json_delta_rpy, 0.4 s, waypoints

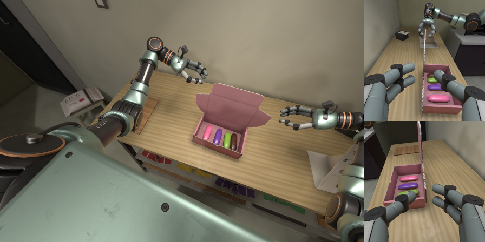R 606 -223 228, 6 89 -45, 100 -7 0, 26, tips 0 -22 146, 12 21 147, -12 21 147. L 611 155 303, 0 -94 -34, -100 -1 0, 30, tips 0 24 145, 12 -23 147, -12 -23 146. Base. Camera 120 29 696, 51 23 -83, 41 -91 0

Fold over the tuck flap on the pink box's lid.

{"right": {"position": {"x": 0.6, "y": -0.7, "z": 0.3}, "rotation": {"roll": 0.0, "pitch": 0.7, "yaw": -0.4}, "thumb": {"thumb_x": 0.0, "thumb_y": -0.2, "thumb_z": -0.1}, "index": {"index_x": 0.0, "index_y": 0.0, "index_z": -0.1}, "middle": {"middle_x": 0.0, "middle_y": 0.0, "middle_z": 0.1}}, "left": {"position": {"x": -5.1, "y": -48.7, "z": -14.8}, "grip": 0.18, "thumb": {"thumb_x": 0.0, "thumb_y": -3.6, "thumb_z": 0.8}, "index": {"index_x": 0.0, "index_y": 5.9, "index_z": -0.1}, "middle": {"middle_x": 0.0, "middle_y": 4.4, "middle_z": 0.9}}, "base": {"forward": -0.2, "left": -0.9, "turn_left": 0.0}}
